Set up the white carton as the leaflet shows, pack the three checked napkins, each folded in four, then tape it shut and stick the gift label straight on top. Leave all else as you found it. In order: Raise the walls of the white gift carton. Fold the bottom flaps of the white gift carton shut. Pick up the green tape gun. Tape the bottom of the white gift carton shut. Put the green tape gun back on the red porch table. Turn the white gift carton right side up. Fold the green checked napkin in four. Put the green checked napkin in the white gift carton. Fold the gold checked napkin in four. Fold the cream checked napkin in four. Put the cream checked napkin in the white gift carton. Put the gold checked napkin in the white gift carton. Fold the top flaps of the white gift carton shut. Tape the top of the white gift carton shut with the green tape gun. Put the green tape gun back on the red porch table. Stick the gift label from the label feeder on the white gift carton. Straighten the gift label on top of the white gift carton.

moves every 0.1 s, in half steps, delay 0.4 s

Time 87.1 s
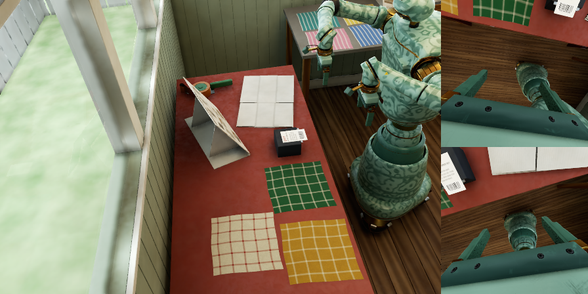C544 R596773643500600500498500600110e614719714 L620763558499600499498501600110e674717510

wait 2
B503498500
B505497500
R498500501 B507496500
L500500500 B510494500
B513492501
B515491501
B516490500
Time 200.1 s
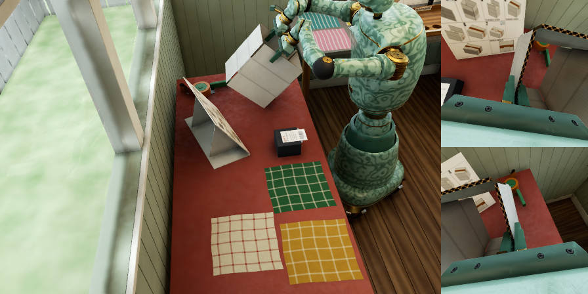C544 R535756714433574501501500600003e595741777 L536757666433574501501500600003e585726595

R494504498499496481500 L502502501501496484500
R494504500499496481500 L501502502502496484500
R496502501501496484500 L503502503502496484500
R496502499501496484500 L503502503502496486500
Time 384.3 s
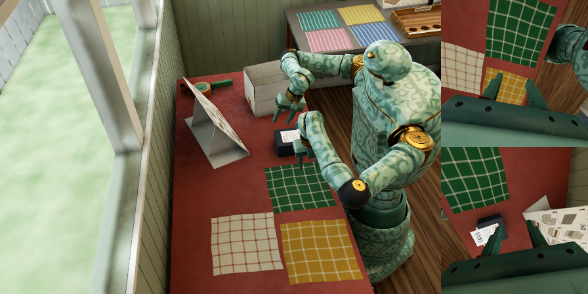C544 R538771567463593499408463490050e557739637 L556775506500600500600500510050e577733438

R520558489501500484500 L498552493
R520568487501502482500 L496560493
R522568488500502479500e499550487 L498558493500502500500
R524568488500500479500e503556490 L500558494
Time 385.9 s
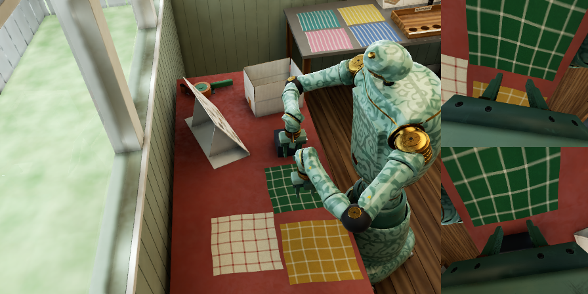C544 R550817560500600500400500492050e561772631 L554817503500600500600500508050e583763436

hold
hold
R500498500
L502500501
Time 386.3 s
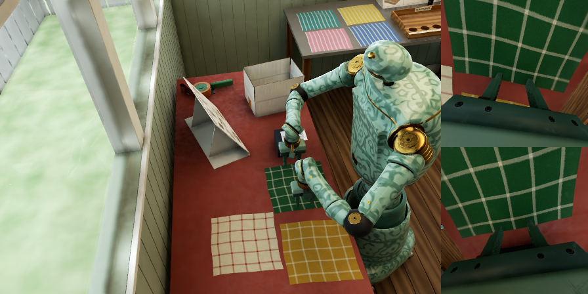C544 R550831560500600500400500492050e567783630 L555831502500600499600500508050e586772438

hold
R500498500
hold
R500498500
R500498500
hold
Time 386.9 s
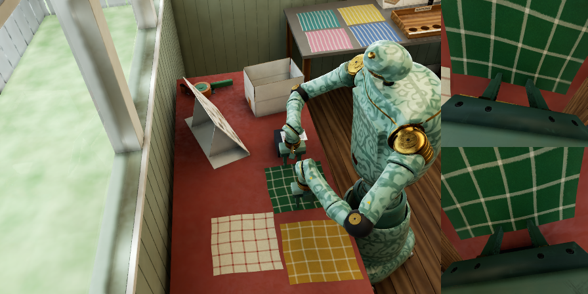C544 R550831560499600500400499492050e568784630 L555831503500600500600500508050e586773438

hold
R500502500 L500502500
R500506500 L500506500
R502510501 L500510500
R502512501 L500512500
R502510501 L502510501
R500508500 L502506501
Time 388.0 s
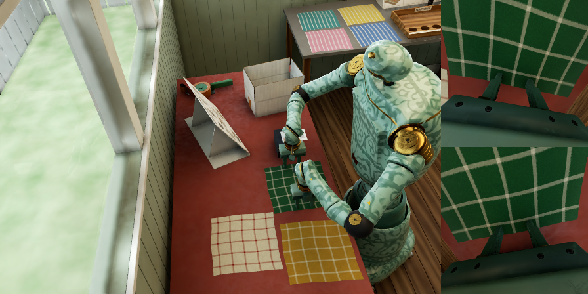C544 R550834560499600500400499492050e569785630 L554834503499600499600501508049e587774438

R500504500
hold
R500504500500500500492 L502504501501500498492
hold
L502504501500500500503
R500504500500500500503
R500504500500500500497 L502504499501500498493
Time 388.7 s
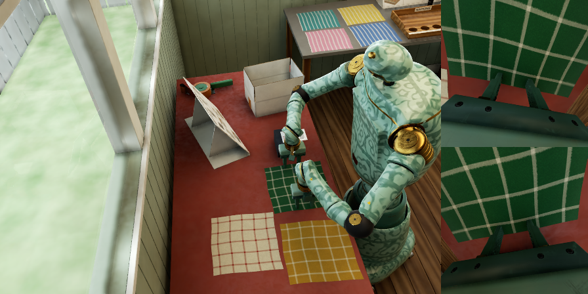C544 R550834560500600500400500492050e569785630 L554834503499600499600501508049e587774438

hold
hold
L502504501500500500503
R502504501500500500493 L502504501500500500496
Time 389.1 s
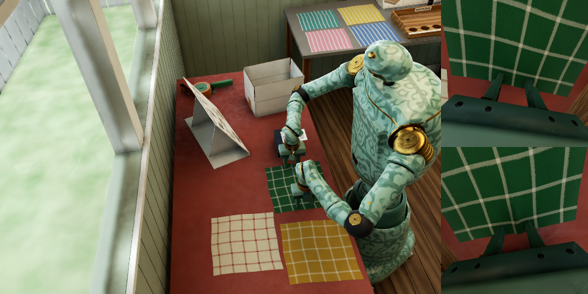C544 R550834560500600500400500492045e569785630 L554834503499600499600501508045e587774438

hold
hold
hold
R499506502500500500496 L501504498501500498494
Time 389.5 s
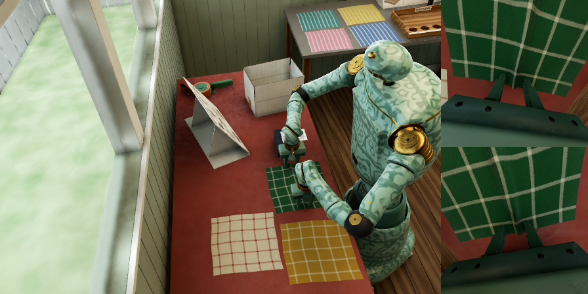C544 R550834560500600500400500492039e569785630 L554834503499600500600501508038e587774438

hold
R501504502
hold
R500504500500500500494 L500504500500498500496
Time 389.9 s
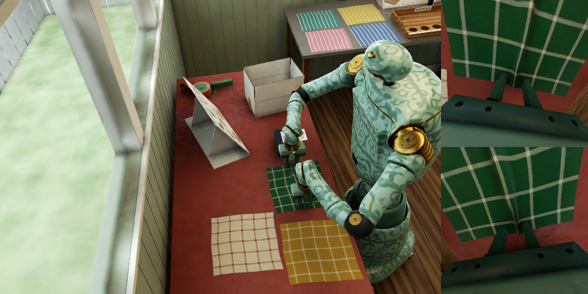C544 R550834560500600500400500492032e569785630 L555834503499600500600501508033e587774438

R500506500
hold
R499504502
R499504502500500500496 L502504501500500500494
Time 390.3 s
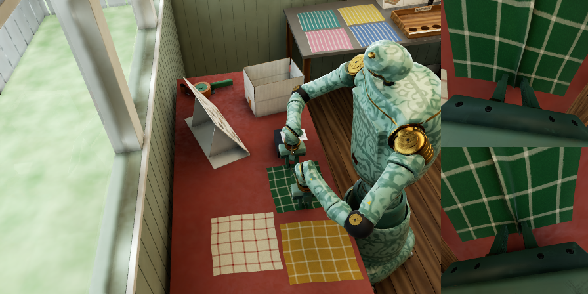C544 R550834560500600500400500492023e569785630 L554834502500600500600500508024e587774438

hold
hold
hold
R502506501500500500494 L502504501501500498495
hold
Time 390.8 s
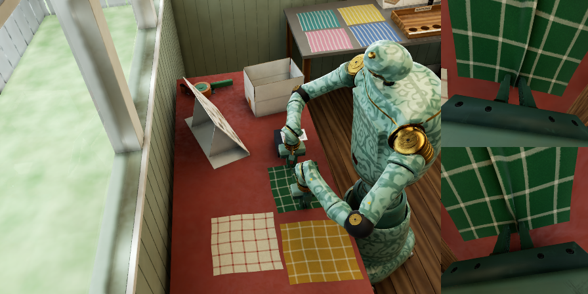C544 R550834560500600499400500492019e569785630 L554834503499600500600501508018e587774438

hold
R502504501
R502504501500500500495 L501504498500500500496
hold
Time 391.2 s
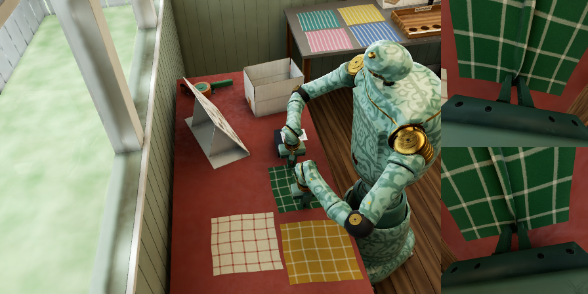C544 R550834560500600499400499492014e569785630 L554834503500600500600500508013e587774438

hold
R499506502
R499506502502502499497 L502504501500500500497
hold
R499504502500500500505 L501506498501500498504
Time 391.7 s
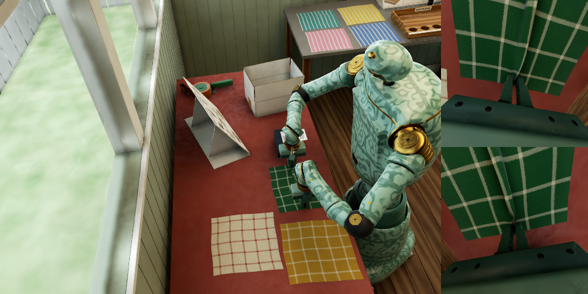C544 R550834560499600499400499492008e569785630 L554834503500600500600500508009e587774438

hold
R500504500500500500495 L501504498500500500495
hold
R501506502
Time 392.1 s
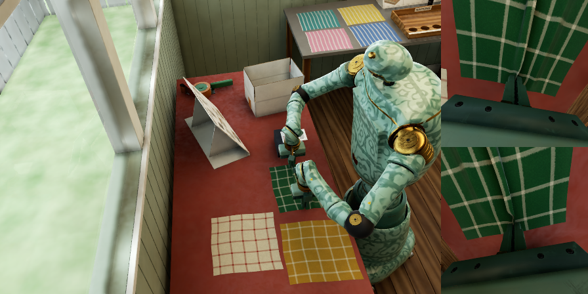C544 R550834560500600500400500492002e569785630 L555834503499600500600501508003e587774438

hold
hold
R501504502
hold
hold
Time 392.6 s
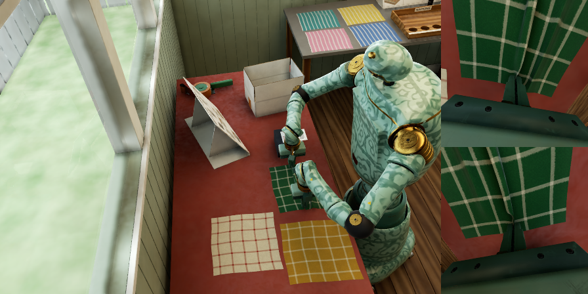C544 R550834560500600499400500492002e569785630 L554834503500600500600500508002e587774438

R501506502
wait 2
R494484500 L492484498
R486464498 L485464496
R480452496 L483452495
R482450497 L483450495
R482448497 L483450495
R482452497 L481452495
R476458495 L474458495
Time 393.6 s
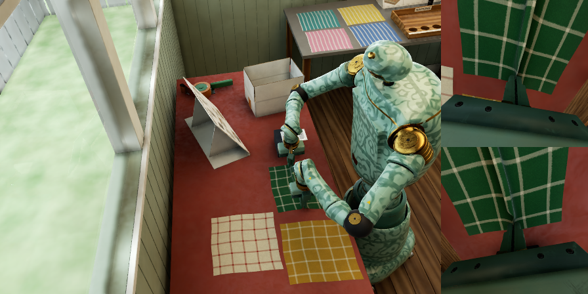C544 R548830560500600500400500492002e567782630 L553830502500600500600500508002e586772438

R470464496 L470466496
R468466497 L468468495
R468466495e489482487 L469468493
R468466495 L469468493
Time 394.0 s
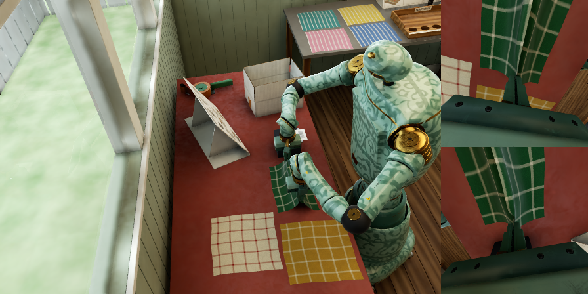C544 R544819559500600500400500492002e562774629 L549819501500600500600500508002e583765437

R470468496 L468468495
R468468495 L466468495
R470470496 L471470494
R482480499 L483480495
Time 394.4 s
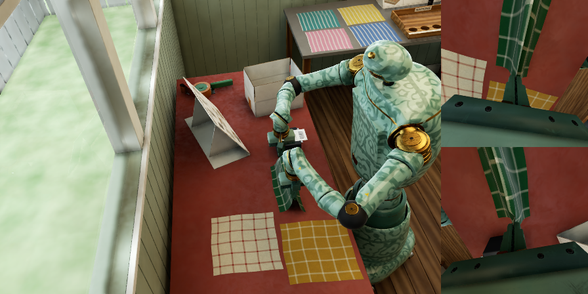C544 R537811558500600500400500492002e558769626 L541811500500600500600500508002e580760438

hold
hold
hold
hold
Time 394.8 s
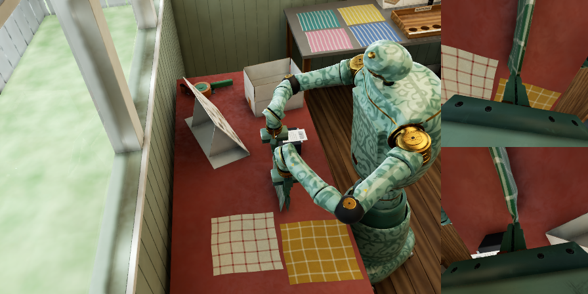C544 R530805557500600500400500492002e556763623 L534805499500600500600500508002e577756440

hold
R502500501
hold
hold
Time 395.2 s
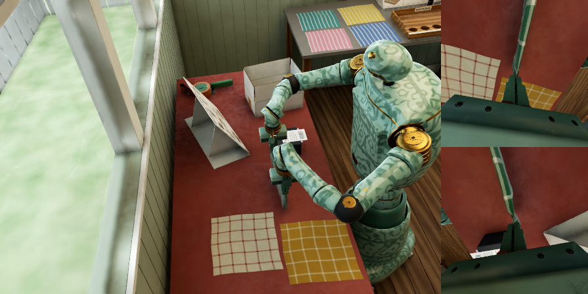C544 R529804557500600500400500492002e555763623 L534804499500600500600500508002e577755441

hold
hold
hold
hold
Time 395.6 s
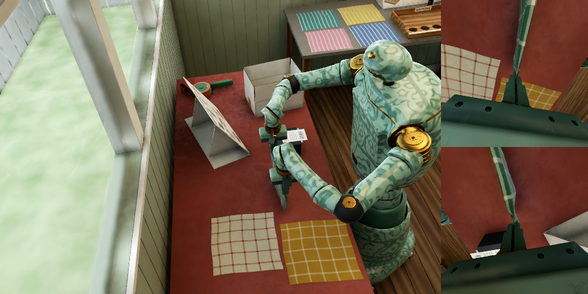C544 R529804557500600500400500492002e556763623 L534804499500600500600500508002e577755440

hold
hold
hold
hold
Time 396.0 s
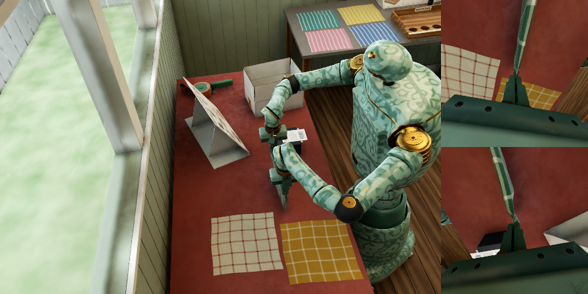C544 R529804557500600500400500492002e556763623 L534804499500600500600500508002e577755440

hold
hold
R508504500499500502500 L508506500499500502500
R516510502498500506500 L514512502498500506500
R518514503500500506500 L518512503498500506500
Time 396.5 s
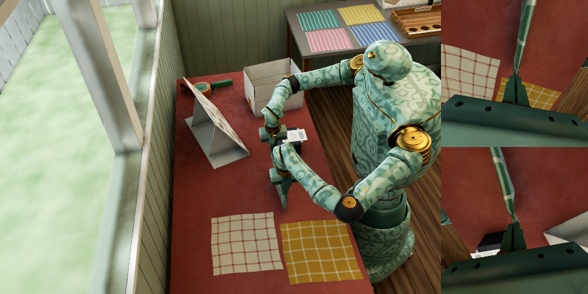C544 R529804557500600500400500492002e556763623 L534804499500600500600500508002e577755440

R518512503500500506500 L518512501500500506500
R518512501500500506500 L518514501500500506500
R518514501500500506500 L518512501498500506500
R518516503500500508500 L520514502498500508500
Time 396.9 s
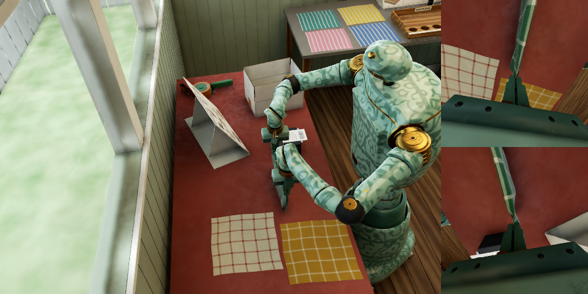C544 R531806557497600499400497492002e556764624 L535806499497600500600503508002e578756440

R520518504499500510500 L520518502499500510500
R520518502499500510500 L520518502499500510500
R520518502499500510500e512526508 L522518502499500510500e517524490
R520518502499500510500 L520518502499500512500
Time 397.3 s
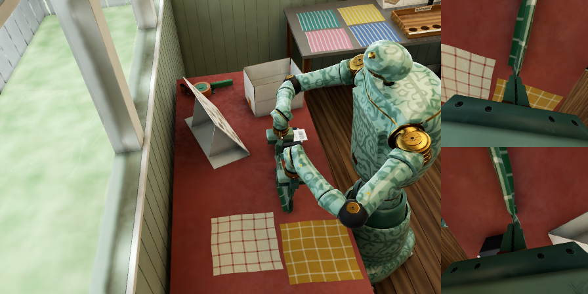C544 R535809557492600499401492492002e558767626 L539809499492600499599508508002e580758438

R522520502499500510500 L520518502499500512500
R522520504501500513500 L522518502499502510500
R520518504501500513500 L522518502499500510500
R520518502499500510500 L520520502499500512500
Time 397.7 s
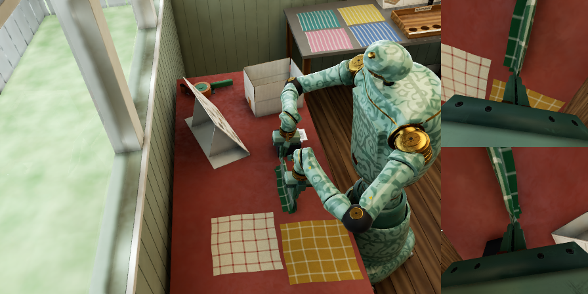C544 R539813558484599498402484492002e560771628 L544813500484599499598516508002e583762435

R522520502499500510500 L520520502499500512500
R522522502499500512500 L522520502499500512500
R522522502499500512500 L523520500499500510500
R522522502499500510500 L523520500499500510500
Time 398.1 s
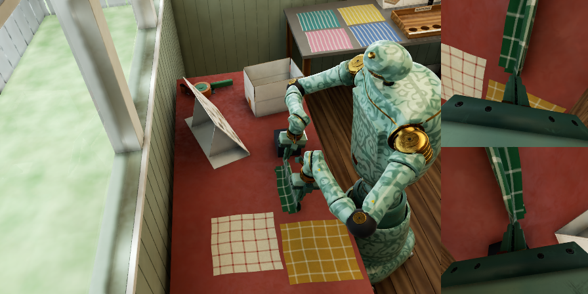C544 R544817558475597498403475492002e563776630 L548817500476597498597525508002e587766434

R520520502501500513500 L522520502499500512500
R522520502501500513500 L522520502499500512500
R522520502499500510500 L522520502499500510500
R522518502499500510500 L522518502499500510500
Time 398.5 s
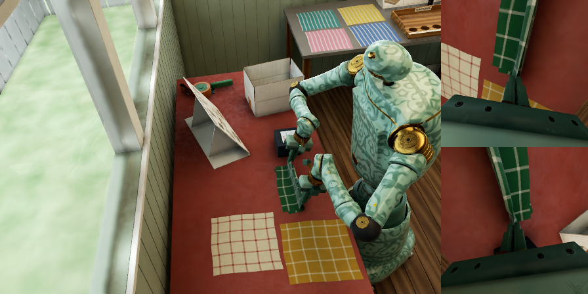C544 R549822558467594497406467493002e566781631 L553822500467594497594533508002e590771432

R522518502499500510500 L523516500499500510500
R522516502499500510500 L523516500499500510500
R524516503500500508500 L522516502499500510500
R524516503500498508500 L522516502500500508500
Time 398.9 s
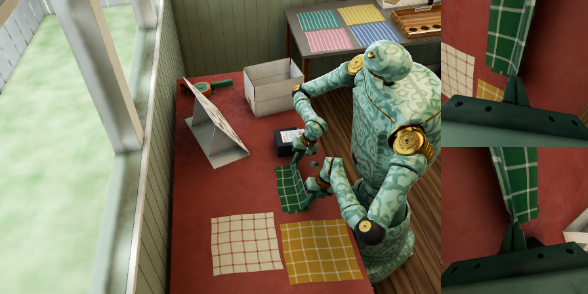C544 R553826559459591497409459493002e570785632 L558827501459591497591541507002e594775432

R520514502500498508500 L522514502498500508500
R512508501500500506500 L514508502
hold
R500500500
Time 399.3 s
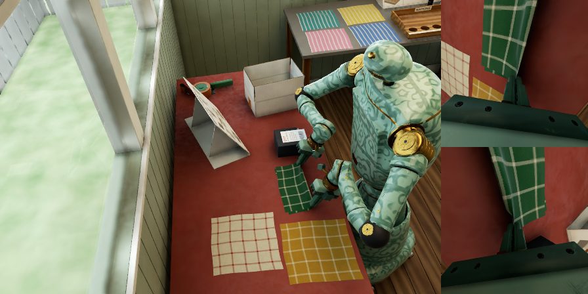C544 R558830559453588496412453493002e573789633 L563830501453588497588548507002e598779431

hold
hold
hold
R508496502500500494510 L506496500502500494510
R514492502501500488522 L515492500501500490522
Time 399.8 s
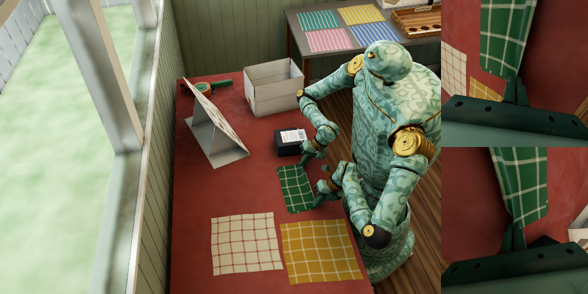C544 R561832559450586496414450493002e576791633 L565832501450587496586550507002e600782432

R516492501502500486500 L516492501501500488500
R516490501502500486503 L516490501502500486525
R516484502501500484500e495494496 L515482500501500482500
R514478502502502480503e487488494 L514476502500500479513
R514474502502502478500 L514474502502500478500
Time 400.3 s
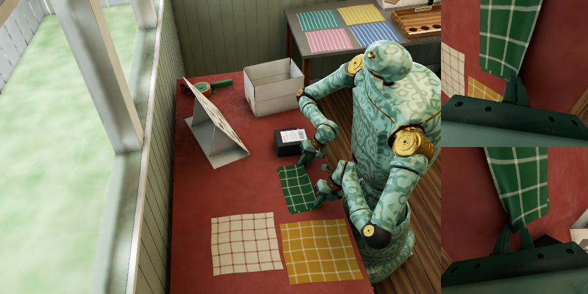C544 R562831559454589496412454493024e575791633 L567831501454589496588546507002e600781431

R513474499502500478500 L512476501502500478500
R508484500502500486500 L508486500
L504494501499500496500
L502498501
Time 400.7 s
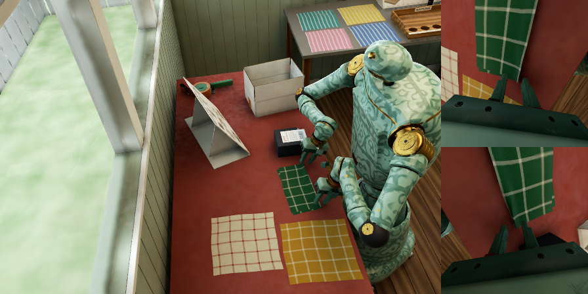C544 R565828560466594497406466493030e573789632 L570828501466594497594534507030e597778431

hold
hold
hold
R496494491501486496500 L498492491501500496504
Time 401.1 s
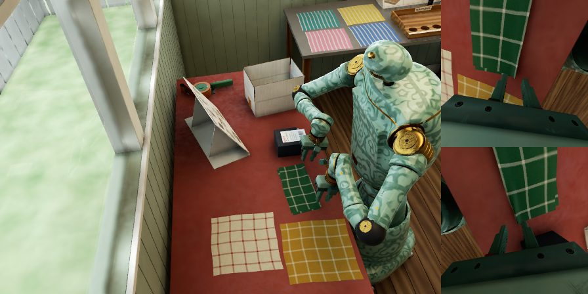C544 R567824560476597498403476492030e570786631 L572824502476597498597525508030e594774431

R493488481505472491503 L497486482503500490507
R491488479505468491500 L494482477501500490500
R493488479503468490500 L494482477501500490503
R493486481503468490500e493498481 L496482478501498490500
R491486481505468491504e491496479 L495482480501498490504
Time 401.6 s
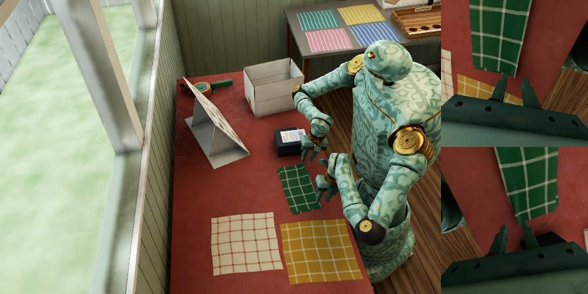C544 R567824559477597497403477488030e569785631 L571824501477597498597523508033e595774430

R493488481505468489500e490494478 L495482480501500490500
R493486481505468489500 L496482478501500490503
R491486481505470491500 L496482478501500488500
R491486481505470491503 L495482480501500488503
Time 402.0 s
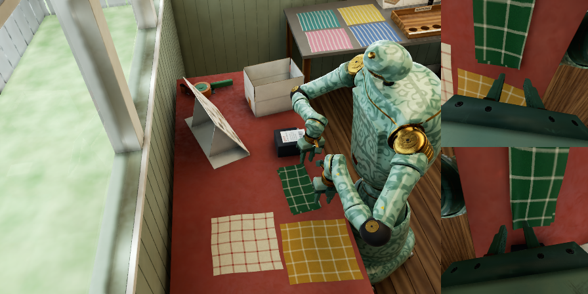C544 R565821555485599496408485464033e567784627 L570820496485599499598515508040e596768426

R493486481503468490500 L496482478501500490500
R493488481502468492500 L498484479500500492500
R489496480504470495500 L497486481500500494500
R488502478501470498503e504514472 L499492481
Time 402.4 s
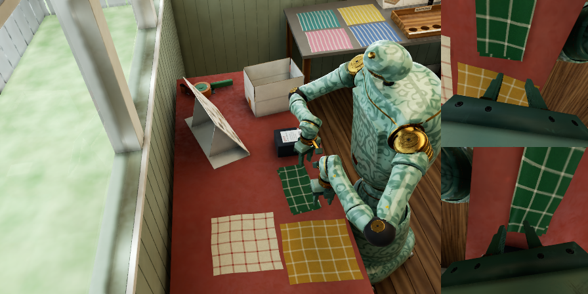C544 R563819550494600498419494442037e564782622 L569816491493600500599507509047e598764423

R488506478500470500500 L499494481
R490506478499472502500 L501494482
R490504478499470502500e502506478 L501496482
R490506478500470500503e499500481 L501496482
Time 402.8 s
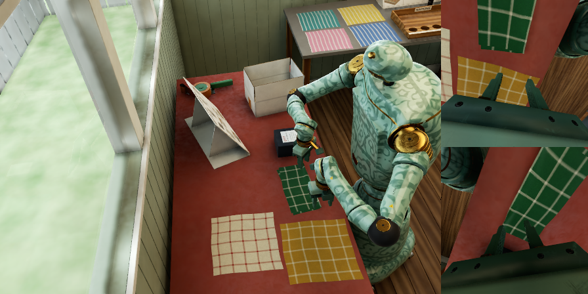C544 R560817546500600500436500424040e562780616 L568813487500600500600500509050e599760421

R488506476500470500500e502502478 L499494481
R488506478498470501500e507508477 L499494481
R488506478498470501500e502504480 L501496482
R488506478500470500500e498496479 L501496482
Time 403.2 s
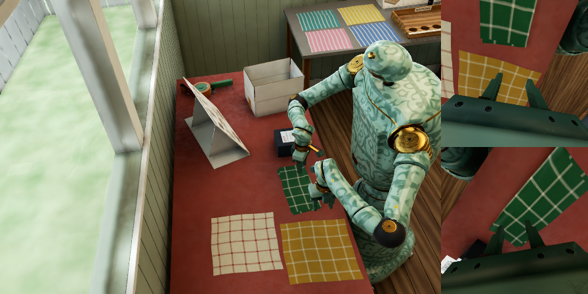C544 R558818541500600500455500411043e563783610 L568812482500600500600500509050e603759419

R488504478500472500500 L499494481
R490504478499470502504 L499494481
R490506478499470502500 L501494482
R490506478498474499500 L501494482
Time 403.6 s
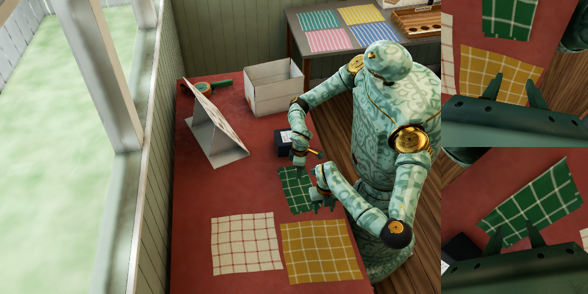C544 R555820536500600500478500403046e563783605 L568811478500600500600500509050e606757417

R494502486498484499500
R499500496499494502500
L500500500
hold
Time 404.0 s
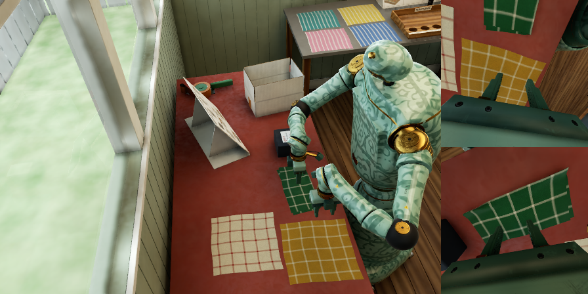C544 R552821531500600500500500400050e564784600 L568809474500600500600499509050e610755415

hold
hold
R504518501500498500500
R508538502500496500500
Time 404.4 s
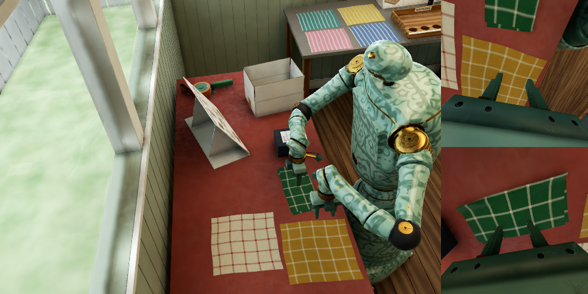C544 R551822529500600500508500400050e565785598 L568809472500600500600499509050e611755414

R508546500500494500500
R508542500500494500500e528534496
R506526500
hold
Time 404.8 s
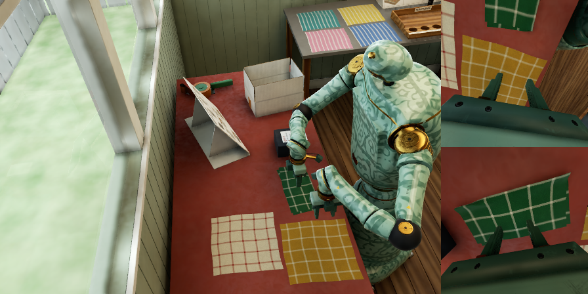C544 R552825529500600500509500400050e566786598 L568809472500600500600500509050e611755414

hold
hold
hold
hold
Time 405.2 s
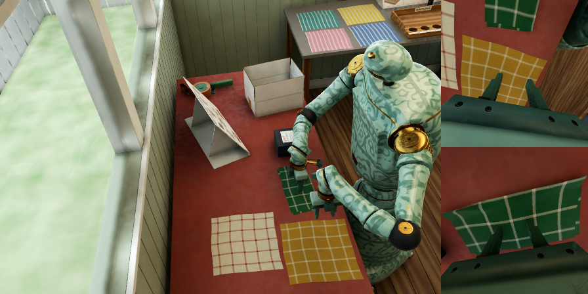C544 R553832529501600500512500401050e571792597 L568809472500600500600500509050e611755414

R500504500
R500508500
R502508501
R502508501
R500508500
R500506500
hold
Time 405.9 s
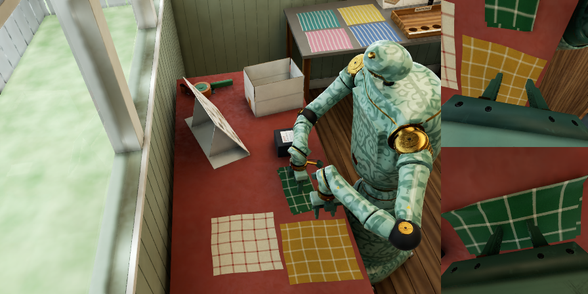C544 R553833529500600500512500401050e571793597 L568809472500600500600500509050e611755414

hold
hold
R501506502500500500492
R501504502
